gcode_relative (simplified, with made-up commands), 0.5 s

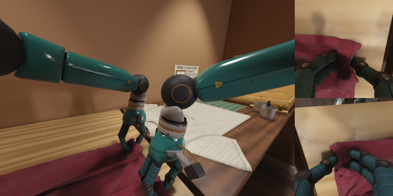R 382 -30 20, -8 15 -99, -45 88 17, 21, tips 0 -20 146, 12 18 147, -12 18 147. L 531 61 20, -8 13 -99, 46 -87 -15, 19, tips 0 19 145, 12 -17 147, -12 -17 147. Base. Head 0 14. Camera 201 0 288, 97 0 -24, 0 -100 0

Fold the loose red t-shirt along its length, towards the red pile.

T1 G91 G1 X-2.1 Y4.0 Z0.3 A4.2 B1.8 C0.1 S4.4
T1 M100 (thumb) 0.0 6.7 -0.3
T1 M100 (index) 0.0 -6.8 0.3
T1 M100 (middle) 0.0 -6.2 0.3
T2 G91 G1 X-2.6 Y4.7 Z0.0 A3.8 B1.7 C0.0 S2.9
T2 M100 (thumb) 0.0 -6.0 0.7
T2 M100 (index) 0.0 7.1 0.2
T2 M100 (middle) 0.0 7.4 0.2
